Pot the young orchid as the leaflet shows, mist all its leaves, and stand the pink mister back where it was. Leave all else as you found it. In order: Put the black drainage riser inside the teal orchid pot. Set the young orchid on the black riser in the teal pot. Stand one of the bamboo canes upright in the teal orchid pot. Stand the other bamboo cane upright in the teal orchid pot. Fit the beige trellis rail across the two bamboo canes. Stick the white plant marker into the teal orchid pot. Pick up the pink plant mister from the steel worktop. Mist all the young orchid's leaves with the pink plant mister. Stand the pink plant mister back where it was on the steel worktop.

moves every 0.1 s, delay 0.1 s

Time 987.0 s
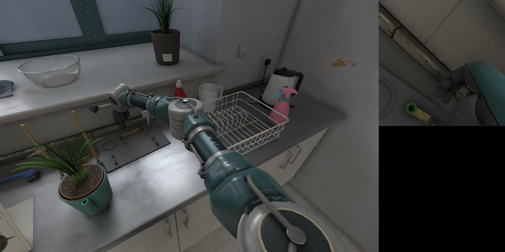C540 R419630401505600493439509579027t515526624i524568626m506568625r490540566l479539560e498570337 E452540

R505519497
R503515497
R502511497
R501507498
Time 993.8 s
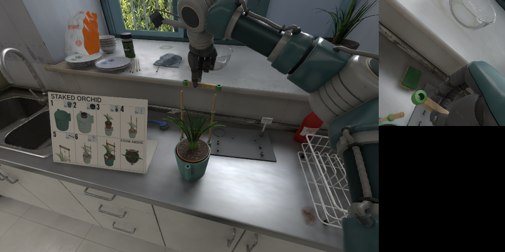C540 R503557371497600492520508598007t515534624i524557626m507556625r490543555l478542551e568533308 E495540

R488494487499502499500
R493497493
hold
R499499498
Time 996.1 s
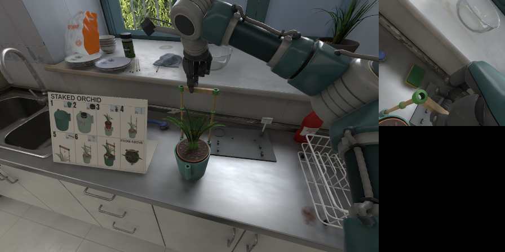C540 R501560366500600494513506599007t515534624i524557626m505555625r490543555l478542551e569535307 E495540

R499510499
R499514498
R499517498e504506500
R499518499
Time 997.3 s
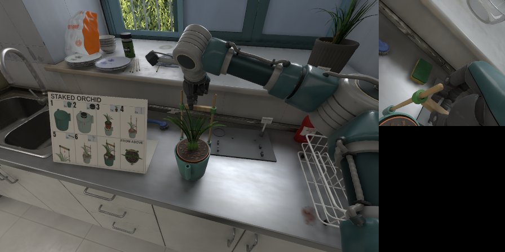C540 R501576367500600494513506599007t515534624i524557625m505555625r490543555l478542551e571542308 E495540

Rt500507498i499497499m500495498
Rt500501500i500500501m500499500
Rt500499500i500501500m500501500
Rt500499500i500502500m500502500
R499501499t500498499i500502499m500503499
Rt500498500i500503500m500503500
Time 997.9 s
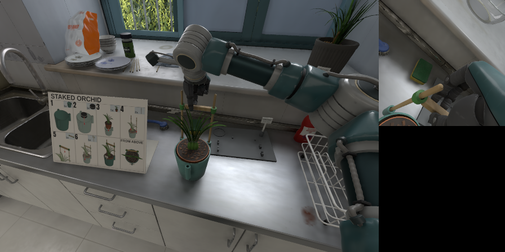C540 R501576367500600494513506599011t515531625i524558626m505557625r490543555l478542551e571542308 E495540

Rt500495500i500507500m500507500r500498504l500499503
Rt500497500m501507501
Rt500499500r500498507l501498506
Rr500500504l501499504
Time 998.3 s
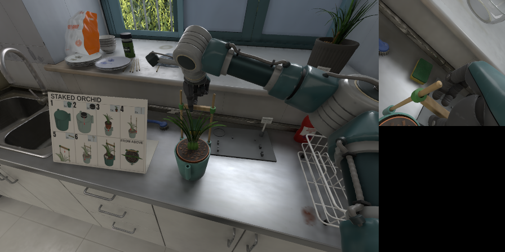C540 R501576367500600494513506599022t515528624i524565626m506564625r490541559l478541553e571542308 E495540

Ri499500500r500500504l500500503
Rl500500502
Rr500500502
Rr500500502
Rl501500501
R499497498t500499500i500501500m500501500r500499501
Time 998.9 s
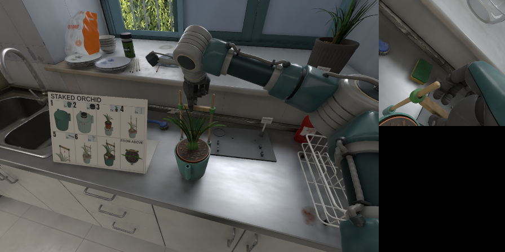C540 R501576367500600494513506599022t515528624i523565626m506565626r490541565l478540558e571542308 E495540

R499493498r500499501
R499486499l500499501
R499479499
R499472499
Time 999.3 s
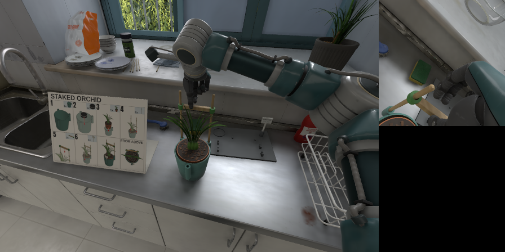C540 R501572366500600494513505599024t515527624i523566626m506566626r490540566l479539559e571541308 E495540

R500468500e495483498
R505470503
R512478507
R522490513500501500500
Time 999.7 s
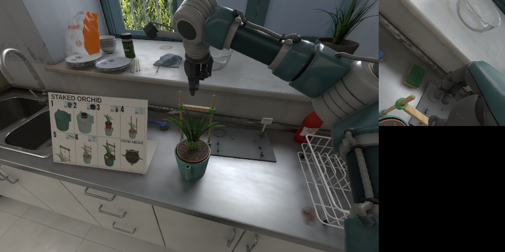C540 R503560368500600494513505599024t515527624i523566626m506566626r490540566l478539560e570535307 E495540

R531501518500502500500
R538511521500502500500
R542518521500502500500
R544522519501502500500e524515491
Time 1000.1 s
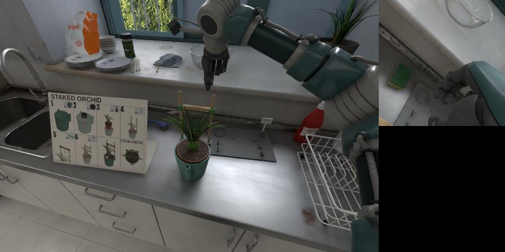C540 R517562376500600494516506599024t515527624i523566626m506566626r490540566l478539560e575537305 E495540

R545524516501503500500e524514490
R546524514501503500500e524514488
R546525512501503500500
R546527510502503500500
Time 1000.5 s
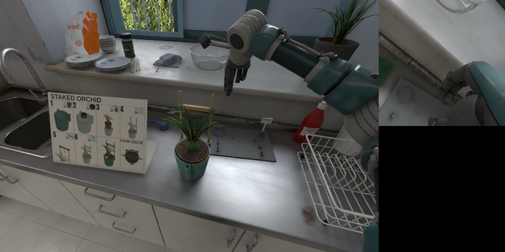C540 R537572383499600495519505598024t515527624i523566626m506566626r490540566l478539560e585542301 E495540

R545527509502503500500
R545527509502503500500
R545527510501503500500
R545527510501502500500e513512490
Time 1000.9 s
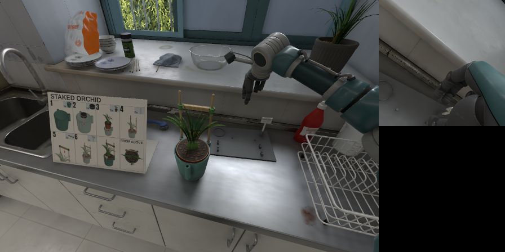C540 R557584388499600497524503597024t515527624i523566626m506566626r490540566l478539560e593550296 E495540

R545527511502502499500e511509491
R545527512502502499500
R544527513502502499500
R541525512
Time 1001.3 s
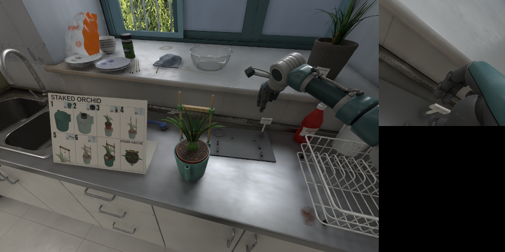C540 R580598395500600499527501596024t515527624i523566626m506566626r490540566l478539560e598556292 E495540

R536522510501501500500
R527517508501501500500
R517511506
R509505503
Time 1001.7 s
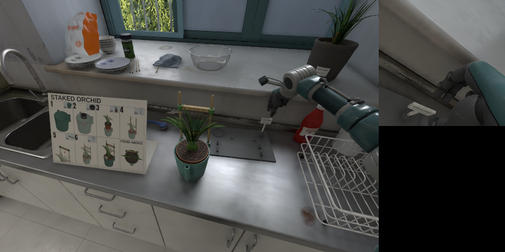C540 R591606398500600499528501596024t515527624i523566626m506566626r490540566l478539560e598560292 E495540

hold
R500500498
hold
hold
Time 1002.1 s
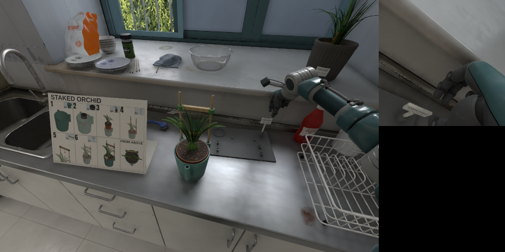C540 R593607399500600500528500596024t515527624i523566626m506566626r490540566l478539560e597560293 E495540

R497501499
R495504499501501500500
R493509500
R493512500
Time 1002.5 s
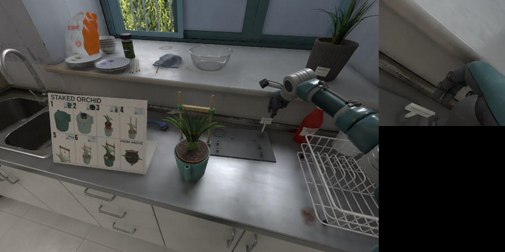C540 R592608399500600500529500596024t515527624i523566626m506566626r490540566l478539560e597561293 E495540

R493514500
R494515499
R496514499
R498512499
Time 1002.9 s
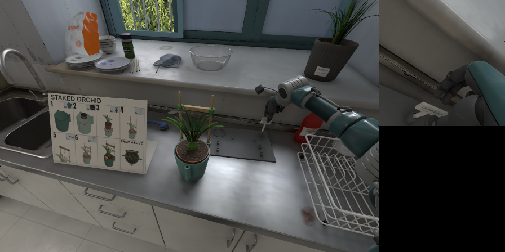C540 R590616400500600500529500596024t515527624i523566626m506566626r490540566l478539560e596564293 E495540

R499509498
R499505498
hold
hold
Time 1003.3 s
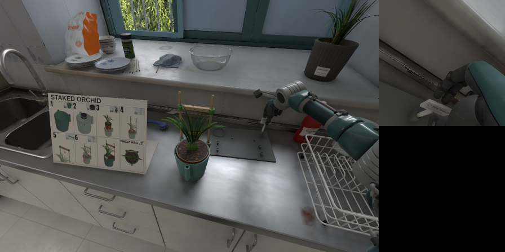C540 R590618400500600500529500596024t515527624i523566626m506566626r490540566l478539560e596565293 E495540

hold
Rt500505500i500494500m500495500
hold
Rt500505500i500494500m500494500
Rt500505500i500494500m500494500
Rt500504500i500494500m500494500
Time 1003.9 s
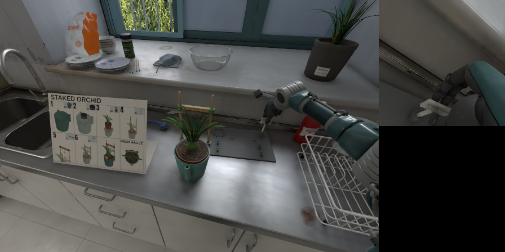C540 R590618400500600500529500596014t515532624i523561626m506561626r490540566l478539560e596565293 E495540

Rt500504500i500494500m500494500
Rt500505500i500493500m500494500
Rt500505500m500495500
Rt500503499i500497499m500498499
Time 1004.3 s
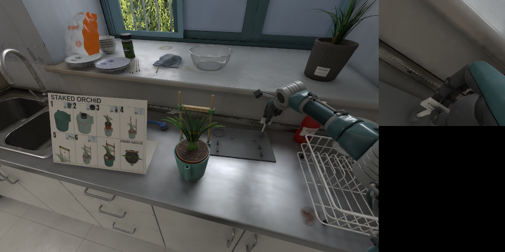C540 R590618400500600500529500596003t515536625i524554626m506554626r490540566l478539560e596565293 E495540

R499500499500500499500t501509496i499496497m500497497r500500498l501501498
Rt502514494i498494497m500495496r500500497
Rt502515494i498494497m499494496l501501497
Rt501514495i498493497r500500497
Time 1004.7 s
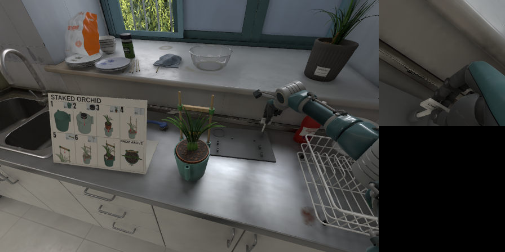C540 R590619400501600500529500596001t515538624i524553625m507553625r490540564l479540558e596565293 E495540

Rt501513496m499493497r500500497l500500498
Rr500500497l500500498
Rr500500497l500500498
hold
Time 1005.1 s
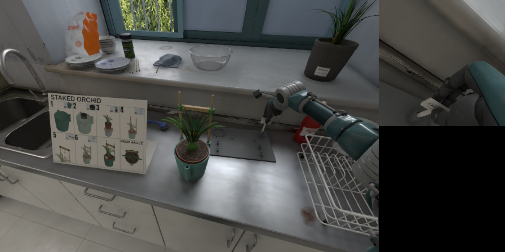C540 R590619400501600500529499596000t515537624i524553625m506553625r490540561l479540555e596565293 E495540

R499497498r500501497l500501498
R499494498
R499489498
R498485499t502514495r500501498l500501498e499493501
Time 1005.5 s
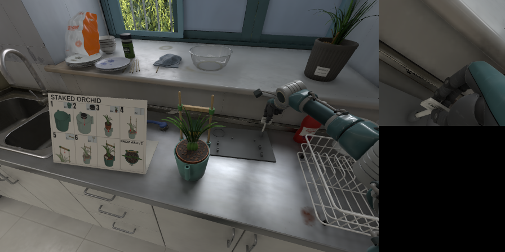C540 R590617399501600500529499596000t515537624i524553625m506553625r490541558l478541553e596565293 E495540

R496480496e501489501
R494477491499501501500
R489476484498501502500r500502499
R483478476497501502500
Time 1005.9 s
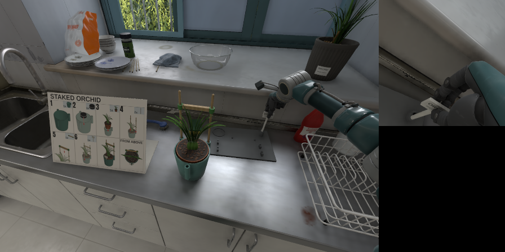C540 R588607396499600499530501596000t515538624i524553625m506553625r490542556l478542551e599559291 E495540

R476478469497501502500
R471480463496501503500
R468480460495501504500
R467481460495501504500
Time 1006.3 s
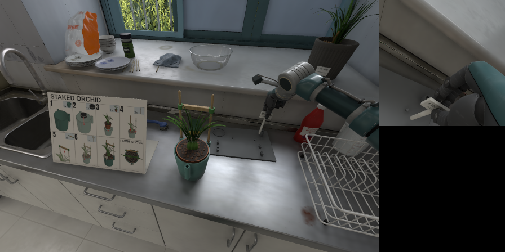C540 R578599384496600495531506595000t515538624i524553625m506553625r490543556l478542551e603557286 E495540

R466480460495502503500
R466480460496502503500e505491493
R466480460496501503500e505491493
R466480459496501503500e503491495
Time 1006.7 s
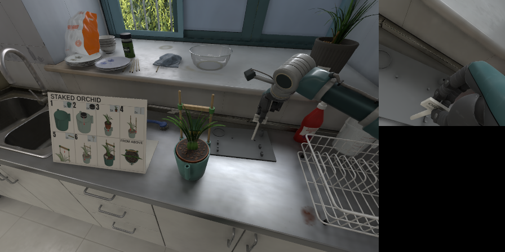C540 R564591367491599490533512594000t515538624i524553625m506553625r490543556l478542551e607554281 E495540

R465480460497501502500
R465481460497501501500
R464482460497501501500
R464483460
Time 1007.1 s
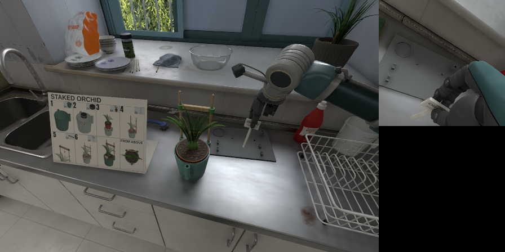C540 R549583350488598487534517593000t515538624i524553625m506553625r490543556l478542551e608551280 E495540

R462485461
R459489463501501499500
R456494468502501498500e481488520
R452499474503500497500e474487526
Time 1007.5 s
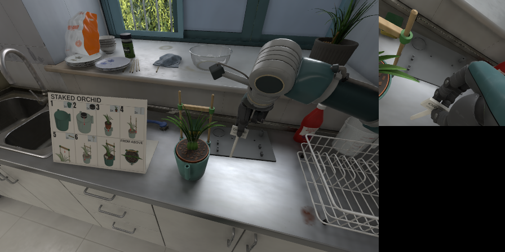C540 R533578335488599488535515592000t515538624i524553625m506553625r490543556l478542551e605548284 E495540

R449503482505499496500e465482530
R447507491506499495500e458474530
R450509498505500495500e454472527
R456509502504500495500e455479523
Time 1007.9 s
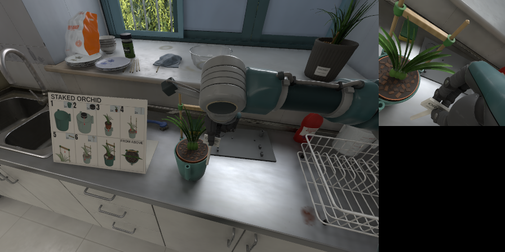C540 R512580329495600495535507593000t515538624i524553625m506553625r490543556l478542551e590539297 E495540

R467507503504499496500e465482514
R478505503503499498500e476486507
R487502501
hold
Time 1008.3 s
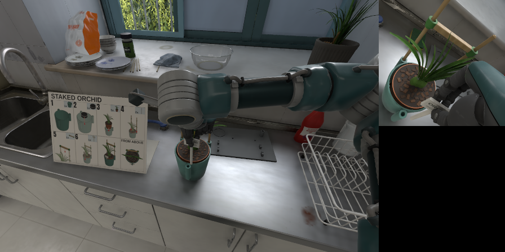C540 R500583331500600499535500594000t515538624i524553625m506553625r490543556l478542551e575530303 E495540

hold
R499500499
hold
hold
hold
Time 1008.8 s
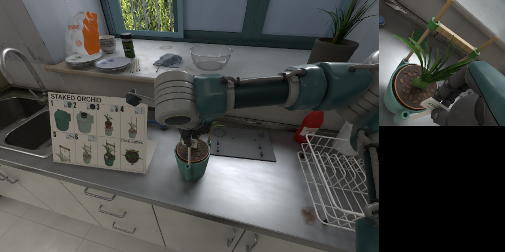C540 R499583331500600499535501594000t515538624i524553625m506553625r490543556l478542551e573530304 E495540

R499500500
hold
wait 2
R498502499501499499500
R497504499502497499500
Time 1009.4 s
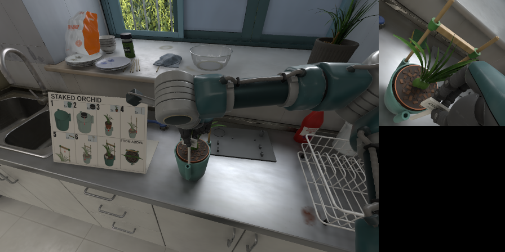C540 R499584331500600499535501594000t515538624i524553625m506553625r490543556l478542551e573530304 E495540

R495506500502495499500
R495508500501494499500
R494509501501494499500
R495508501502495499500
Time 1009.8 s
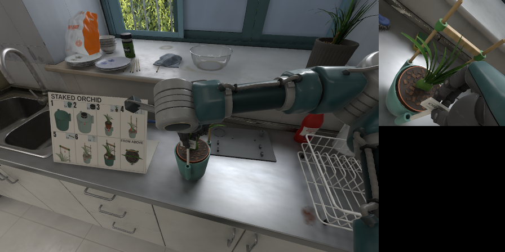C540 R498586332501600502529498596000t515538624i524553625m506553625r490543556l478542551e573532305 E495540

R497506500501496499500
R500506499
R501505500
R501505500
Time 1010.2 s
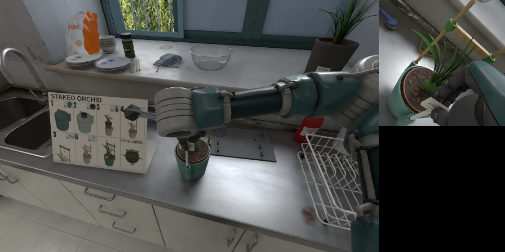C540 R497589333502600503523497597000t515538624i524553625m506553625r490543556l478542551e573533305 E495540

R500506499
R499506499
R499505499
R499503499
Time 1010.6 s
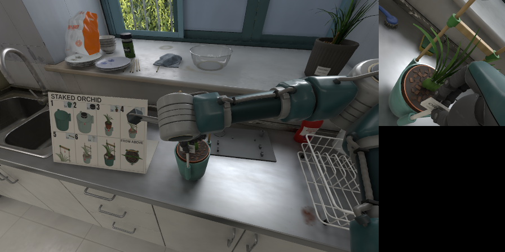C540 R498592333502600503523497597000t515538624i524553625m506553625r490543556l478542551e573535306 E495540

R499502498
hold
hold
hold
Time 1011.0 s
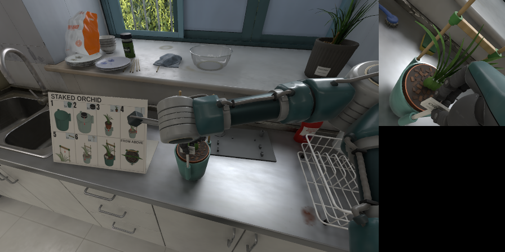C540 R498593333502600503523497597000t515538624i524553625m506553625r490543556l478542551e573535306 E495540

R499503499
R499507499
R498513499e499504502
R498517499
R498518499
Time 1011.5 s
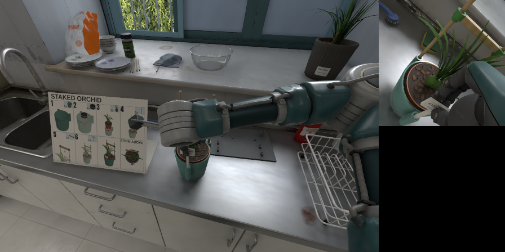C540 R498596333502600503523497597000t515538624i524553625m506553625r490543556l478542551e573537307 E495540

R499516498
R499512498
R499509499501500500500
R499507499
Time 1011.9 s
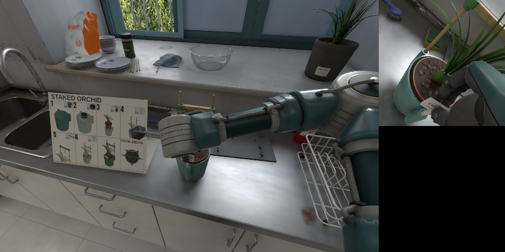C540 R497604333502600503524497597000t515538624i524553625m506553625r490543556l478542551e572541308 E495540

R499504499
hold
hold
Rt501507498i499497499m500496498
Rt500499500i500499500m500499500
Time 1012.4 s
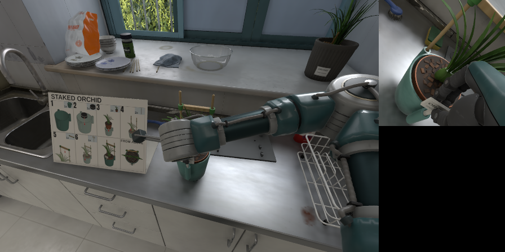C540 R497605333502600503523496597000t515538624i524553625m506553625r490543556l478542551e572542308 E495540

Ri500501500m500501500
Rt500499500i500502500m500502500
R499501498t500498500i500503500m500503500
Rt500497500i500503500m500503500
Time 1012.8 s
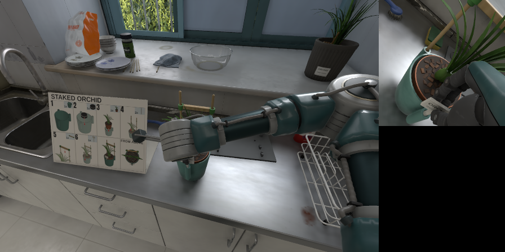C540 R497605333502600503523496597004t515536624i524555626m506555625r490543556l478542551e572542308 E495540

Rt500492500i500510500m500510500r500498504l501498502
Rt500494500r500499504l501497503
Rr500498507l500498505
Rl500499504
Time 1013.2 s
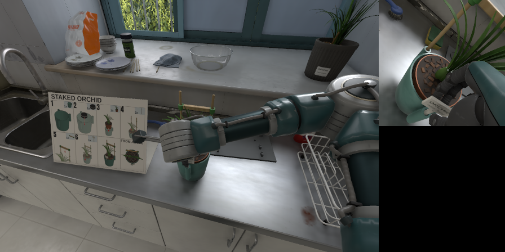C540 R498606333502600503523496597020t515529624i524564625m506564625r490542559l479539553e572542308 E495540

Rr500500504
Rr500500502l501500502
Rr500500502
Rl500500502
Rl500500502
Rr500499501
hold
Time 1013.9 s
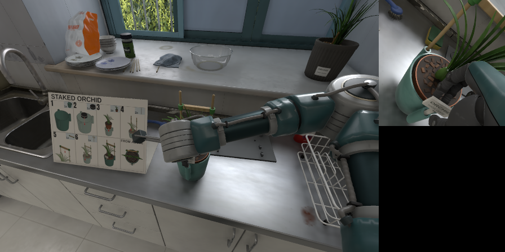C540 R498606333502600503523496597022t515528624i524565626m506565626r490540566l479539559e572542308 E495540

R499498499
R499496499
R499492499
R499489498
R498484495
